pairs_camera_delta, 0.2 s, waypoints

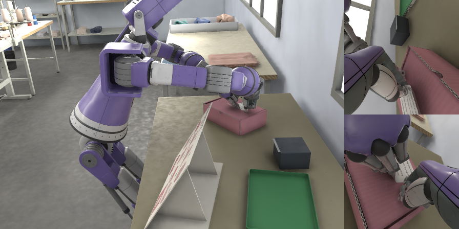R 343 -1 1611, -2 90 43, 28 -40 87, 0, tips 21 64 106, 21 43 64, 6 40 64, -10 38 59. L 293 -47 1628, 63 60 50, -40 -31 86, 0, tips 12 -36 123, 19 -45 124, 7 -45 62, -10 -43 56. Base. Camera 1579, -5 -90 -43

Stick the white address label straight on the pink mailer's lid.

R: position x=-2 y=+14 z=+5 rotation rx=-1.7 ry=-0.2 rz=+0.3 thumb thumb_x=-3 thumb_y=-10 thumb_z=+8 index index_x=+0 index_y=-2 index_z=+1 middle middle_x=+0 middle_y=-1 middle_z=+0 ring ring_x=+0 ring_y=+0 ring_z=+0 | L: position x=-1 y=-3 z=-3 rotation rx=+0.0 ry=+0.2 rz=+0.0 thumb thumb_x=+2 thumb_y=-14 thumb_z=-5 index index_x=+1 index_y=+13 index_z=-6 middle middle_x=+0 middle_y=+0 middle_z=+0 ring ring_x=+0 ring_y=+0 ring_z=+0 | base forward=+0 left=+0 turn_left=+0.0
